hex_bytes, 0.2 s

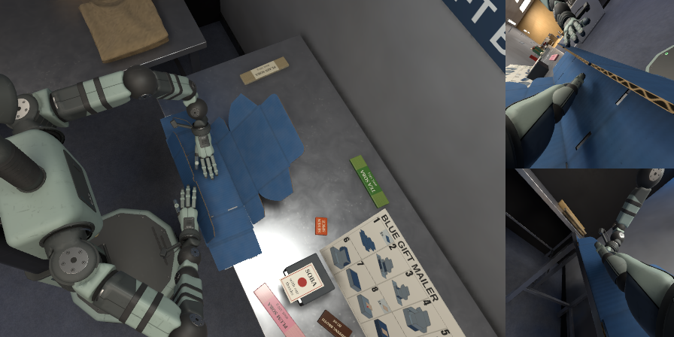R -170 1294 382, -5 86 50, -6 -51 86, 24, tips 46 88 62, 23 119 83, 4 129 86, -17 125 78. L -131 1308 585, -6 100 -4, -33 2 94, 25, tips 47 -87 62, 23 -119 84, 3 -130 84, -15 -121 82. Base. Camera 2097, 4 92 39, 100 -4 0

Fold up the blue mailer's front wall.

9AD7C880C6807F97FDB578008008008008008008008008007FC7F580C8047FC7FD800800800E098008008008037F47F4800800800811805804800800800
